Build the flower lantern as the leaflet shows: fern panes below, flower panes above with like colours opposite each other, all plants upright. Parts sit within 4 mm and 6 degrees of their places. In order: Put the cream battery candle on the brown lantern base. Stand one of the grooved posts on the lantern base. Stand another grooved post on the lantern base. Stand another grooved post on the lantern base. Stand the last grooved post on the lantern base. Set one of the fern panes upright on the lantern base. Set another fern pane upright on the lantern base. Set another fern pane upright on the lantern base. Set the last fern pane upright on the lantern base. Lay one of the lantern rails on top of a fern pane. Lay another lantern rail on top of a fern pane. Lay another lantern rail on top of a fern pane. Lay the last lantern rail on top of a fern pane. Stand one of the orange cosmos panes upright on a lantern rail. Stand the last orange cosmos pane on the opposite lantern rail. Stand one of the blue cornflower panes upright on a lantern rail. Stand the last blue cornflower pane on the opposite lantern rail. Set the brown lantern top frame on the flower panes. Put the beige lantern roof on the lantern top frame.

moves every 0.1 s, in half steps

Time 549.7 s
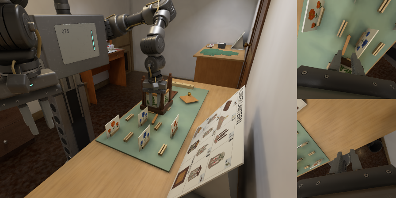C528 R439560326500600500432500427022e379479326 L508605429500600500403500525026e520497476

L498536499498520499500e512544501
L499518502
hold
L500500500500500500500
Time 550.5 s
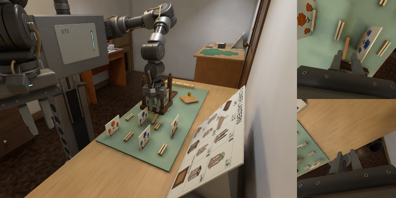C528 R439560326500600500432500427022e379479326 L508610429500600500406500534026e522504476

L503574499
L503570499e508570498
L500548500e506556502
L499526502
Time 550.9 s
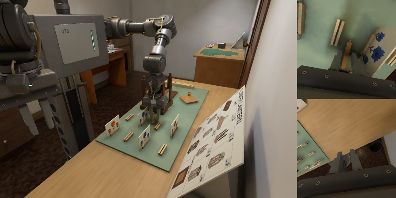C528 R439560326500600500432500427022e379479326 L509624429500600500406500533026e523516474

hold
hold
L500500500
L500500500500500500474
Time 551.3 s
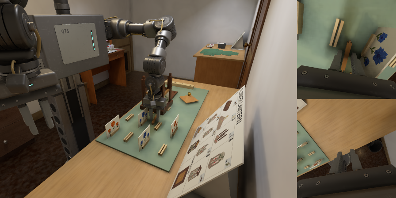C528 R439560326500600500432500427022e379479326 L508625429500600500406500533026e523517474

hold
hold
hold
hold
hold
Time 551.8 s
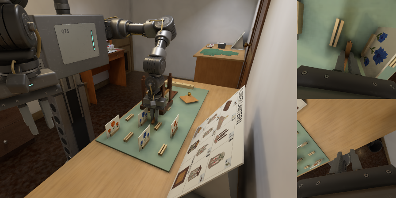C528 R439560326500600500432500427022e379479326 L508625429500600500406500533011e523517474

hold
hold
L500472500
L500440500
L500408500
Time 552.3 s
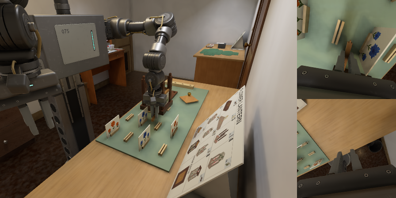C528 R439560326500600500432500427022e379479326 L509618429500600500406500533011e523513475

L500392500
L500382500
L500384500
L502382501
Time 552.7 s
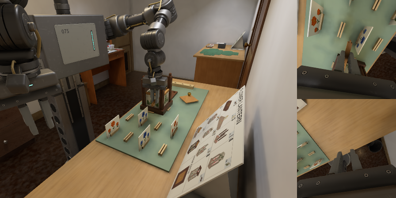C528 R439560326500600500432500427022e379479326 L509595429500600500406500533011e522497480

L501384503e482414524
L499384504
L497384508
L493390524502502501500
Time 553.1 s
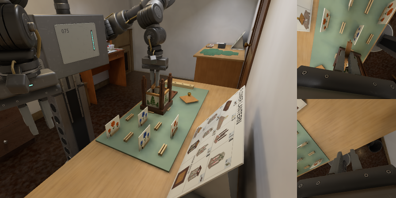C528 R439560326500600500432500427022e379479326 L508573430500600500406500534011e519481486

L490400547502504501500
L486426575500508500500
L481454596500510500500
L479490611502510501500e510482596
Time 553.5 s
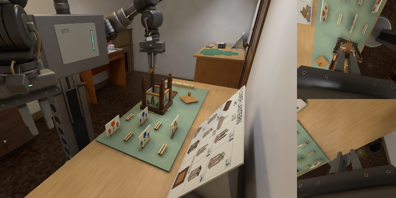C528 R439560326500600500432500427022e379479326 L505559444501600499408501538011e518471500

L479516614502510501500
L479536611502510501500
L480544602502510501500
L481542581502508501500
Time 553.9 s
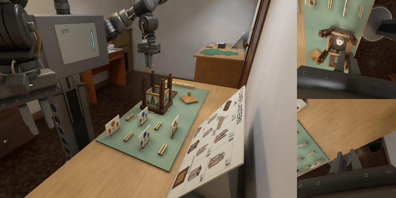C528 R439560326500600500432500427022e379479326 L501566465500600500410500545011e521473517

L487534559502506501500
L492520530
L497508512500502500500
hold
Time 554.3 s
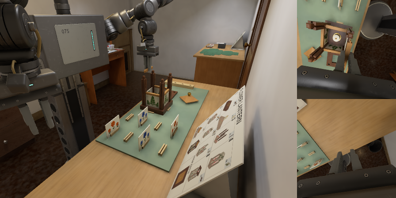C528 R439560326500600500432500427022e379479326 L500570471500600500411500546011e523476523

hold
hold
L500514500
L500530500
L500540500e513524485
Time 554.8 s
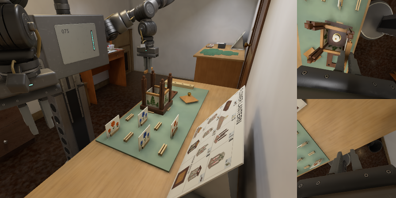C528 R439560327500600500432500427022e379479326 L500572471500600500411500547011e524478522

L500542500e513524485
L500546500e516530484
L500554500e518542481
L499572502e524556478
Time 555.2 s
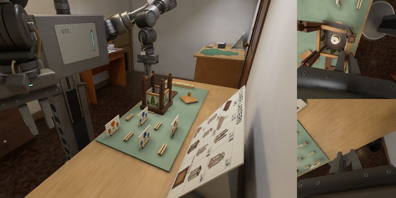C528 R439560326500600500432500427022e379479326 L500581471500600500412500547011e527484518

L500586500e527568475
L500584500e522568474
L500572500e516558480
L499544502
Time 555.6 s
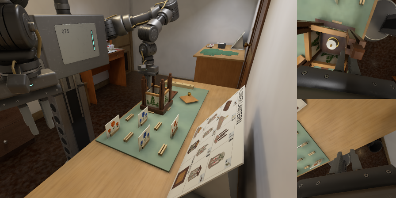C528 R440560326500600500432500427022e379479326 L500597471500600501412500547011e531497513

L499520502
L500504500
L500502500
hold
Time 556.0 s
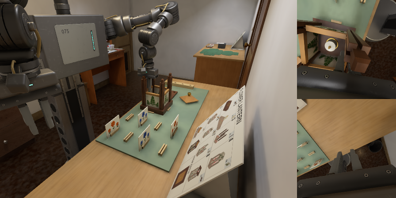C528 R439560326500600500432500427022e379479326 L500600471500600500412500547011e532499512

hold
L500500500499500502515
hold
hold
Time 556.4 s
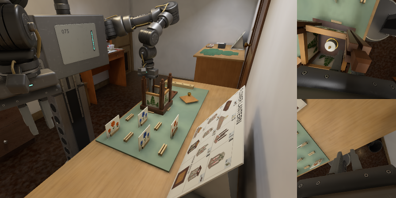C528 R439560326500600500432500427022e379479326 L500600471500600500412500547026e532499513

hold
L500494500
L500470500
L500438500500500500496
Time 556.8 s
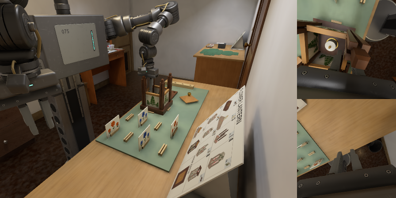C528 R439560326500600500432500427022e379479326 L500599471500600500412500547026e531498513

L500408500
L497390498e468408529
L490384486
L480390469
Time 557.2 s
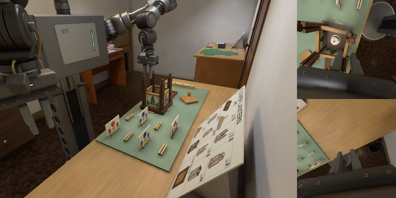C528 R439560327500600500432500427022e379479326 L499578470500600499411500546022e526481519

L464414442
L452440417
L442472400e464464389
L439498397
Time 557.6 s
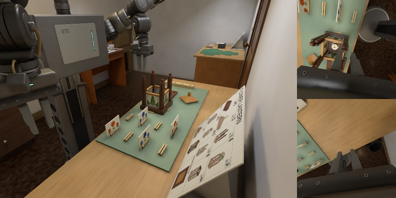C528 R439560327500600500432500427022e379479326 L492566459500600500411500547022e519471506

L438518398
L439530401
L440538402
L441546405e455532383
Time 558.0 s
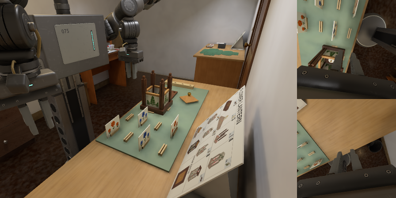C528 R439560326500600500432500427022e379479326 L480569439500600500411499547022e512473481

L443554406
L443560409
L448566412
L452570417498500499500
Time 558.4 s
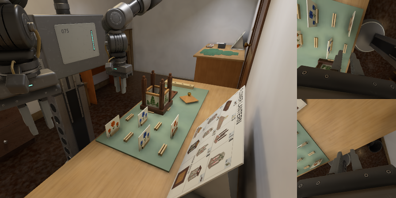C528 R439560326500600500432500427022e379479326 L469580420499600501411499547022e503482460

L455580424
L459584432
L472578452
L485562473
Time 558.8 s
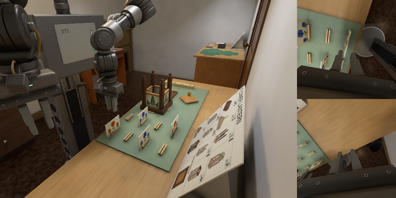C528 R439560326500600500432500427022e379479326 L459597405500600501411499546022e493496446

L495536489
L499516497
hold
hold
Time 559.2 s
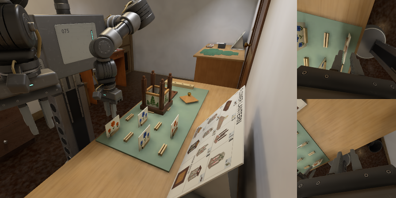C528 R439560326500600500432500427022e379479326 L459602403500600500411500547022e492500444

hold
L499526502
L499554502
L498576503e503570488
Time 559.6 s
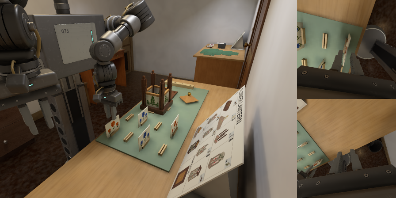C528 R439560326500600500432500427022e379479326 L459605403500600500411500547022e492504443

L499572502e507574493
L500552500e505552496
L500524500
L500506500
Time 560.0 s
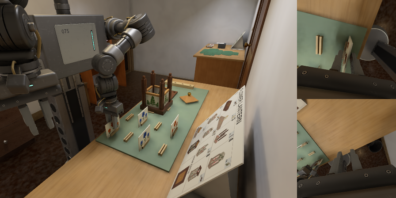C528 R439560326500600500432500427022e379479326 L459617403500600500411500546022e493514442

hold
hold
L500500500500500500478
hold
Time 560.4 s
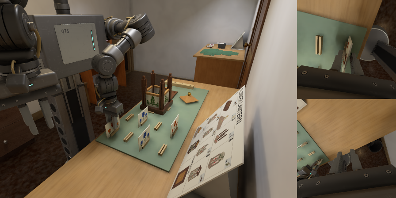C528 R439560326500600500432500427022e379479326 L458617404500600500412500547021e493514442

hold
hold
hold
hold
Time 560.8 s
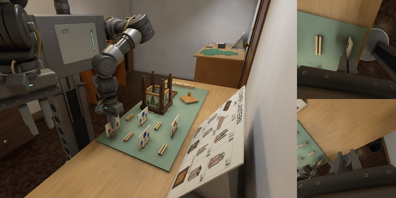C528 R439560326500600500432500427022e379479326 L458617403500600500411500547002e493514442

L499468502
L501434503
L501400503
L503386507
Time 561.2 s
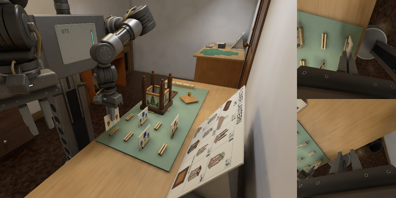C528 R439560326500600500432500427022e379479326 L458604404500600500412500547002e494506444

L507378512
L514380519
L519382529
L525386538
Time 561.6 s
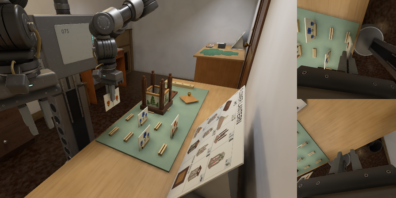C528 R439560326500600500432500427022e379479326 L461583407500600500412500547002e496489451

L532394553e525418570
L540402566e531422583
L549416578
L555430587
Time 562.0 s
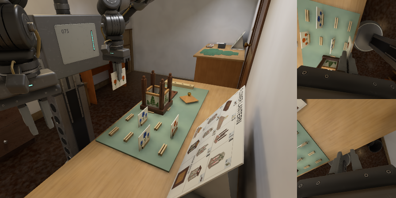C528 R439560326500600500432500427022e379479326 L469562421500600499412500547002e503474467

L559448595
L562462602
L564476606
L566488607
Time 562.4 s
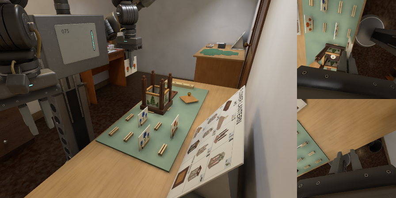C528 R439560326500600500432500427022e379479326 L479555438500600499412500547002e512469489

L566500610e541504619
L565510608e532506620
L564516606e520500622
L562522602e515508618
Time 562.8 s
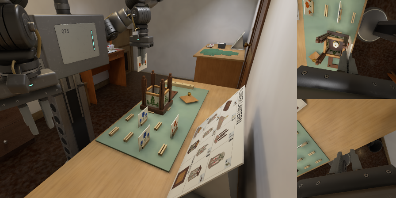C528 R439560326500600500432500427022e379479326 L494557461500600500412500547002e519470512

L551522585
L537520563
L520512535
hold
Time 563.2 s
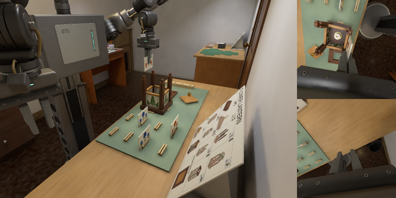C528 R439560327500600500432500427022e379479326 L500560472500600500412500547002e521473528

hold
hold
hold
L502516501
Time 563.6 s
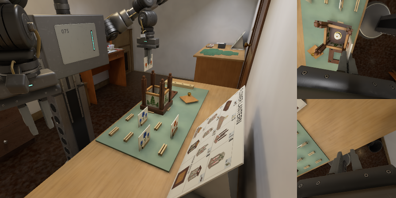C528 R439560326500600500432500427022e379479326 L500560472500600500412500547002e521473528

L501534498
L501544498
L499542497
L498540499
